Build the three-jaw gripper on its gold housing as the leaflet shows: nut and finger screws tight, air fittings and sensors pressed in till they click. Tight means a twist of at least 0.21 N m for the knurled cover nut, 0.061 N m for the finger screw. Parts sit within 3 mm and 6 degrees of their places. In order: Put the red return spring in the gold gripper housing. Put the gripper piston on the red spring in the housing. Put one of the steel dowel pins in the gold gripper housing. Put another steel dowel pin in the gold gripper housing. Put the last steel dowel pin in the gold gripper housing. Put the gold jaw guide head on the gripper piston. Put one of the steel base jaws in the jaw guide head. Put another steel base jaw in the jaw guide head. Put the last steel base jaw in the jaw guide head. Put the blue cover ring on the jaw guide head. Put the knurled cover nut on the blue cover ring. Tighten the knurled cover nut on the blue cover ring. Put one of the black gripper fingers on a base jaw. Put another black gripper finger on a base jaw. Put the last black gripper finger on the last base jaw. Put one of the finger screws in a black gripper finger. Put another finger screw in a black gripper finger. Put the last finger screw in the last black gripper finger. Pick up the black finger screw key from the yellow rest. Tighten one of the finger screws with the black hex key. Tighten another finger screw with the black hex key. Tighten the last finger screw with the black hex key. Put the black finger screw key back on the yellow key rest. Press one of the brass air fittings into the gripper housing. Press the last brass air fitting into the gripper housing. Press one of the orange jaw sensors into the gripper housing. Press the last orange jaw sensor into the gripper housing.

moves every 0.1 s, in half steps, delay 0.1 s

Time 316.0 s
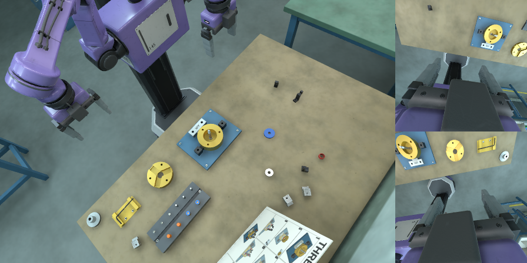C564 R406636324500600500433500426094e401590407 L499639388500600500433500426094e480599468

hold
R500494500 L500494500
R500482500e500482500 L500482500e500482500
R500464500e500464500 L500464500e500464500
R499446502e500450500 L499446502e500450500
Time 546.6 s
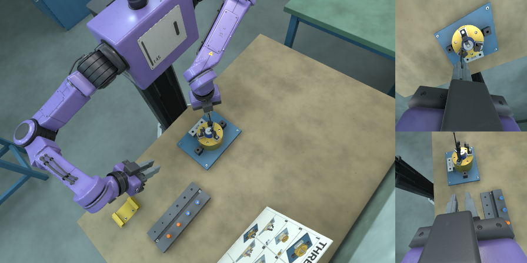C564 R438680305548570552574500433020e345652325 L483686353500600500400500491003e523604421

L500502500499642502500
L500502500499642502500e531564497
L500502500500644500500e527564497
L500502500500644500500
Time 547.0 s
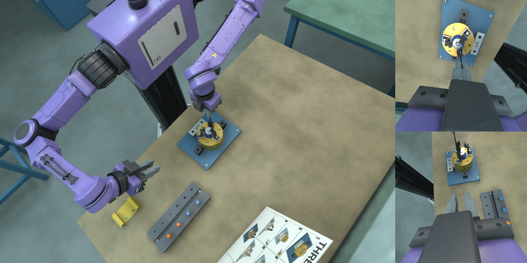C564 R438680305548570552574500433020e345652325 L483686353500600500430500571003e530614421

L499502502500644500500e519562496
L497502501499642502500e517564497
L499502502500642500500e514564497
L500502500502642501500e509564497
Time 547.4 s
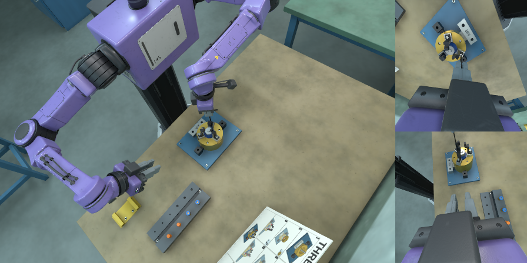C564 R438680305548571552574500433020e345652325 L483686353500600500522500598003e534628420

L498502499502644501500
L497502501502644501500e502566494
L497502501499644502500
L499502502499642502500e498568499
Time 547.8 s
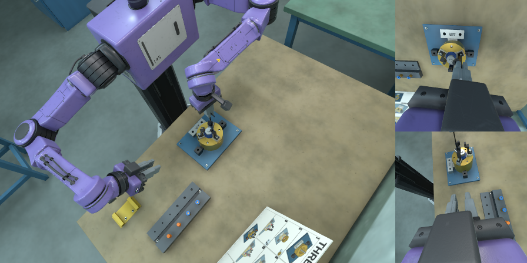C564 R438680304548571552574500433020e345651326 L483686352500600500590500544003e534639419

L499502502499642502500
L499502502500644500500e489562495
L497502501502644501500
L498502499502644501500e482562495
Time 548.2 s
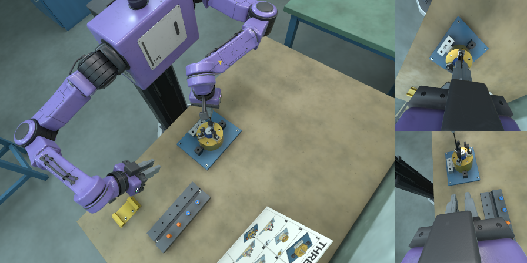C564 R438680305548570552574500433020e345652325 L483686353500600499595500469003e533647418

L499502502500642500500
L499502502500642500500e476562496
L499502502500636500500
L497502501502630501500e468556493
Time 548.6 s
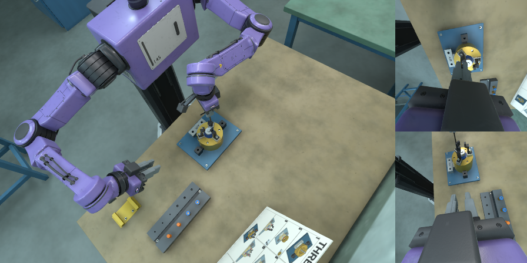C564 R438680305548570552574500433020e345652325 L483686353500600499536499407003e530657418

L497502501502596501500
L497502501500552500500
L499502502500518500500
hold
